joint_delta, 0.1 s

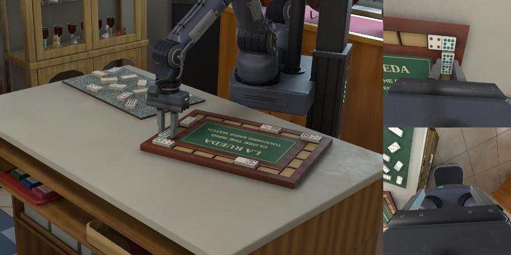R joints -52 16 -2 91 -12 89 52, 309 4 316, 0 0 -100, 0 -100 0, 110. L joints 89 28 20 80 -18 55 17, 172 687 37, 0 0 -100, 99 -13 0, 27. Torso joints 482. Base. Camera -447 2178 713, 32 -87 -38, -93 -35 3

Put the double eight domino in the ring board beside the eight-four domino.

L499504498501499495501488
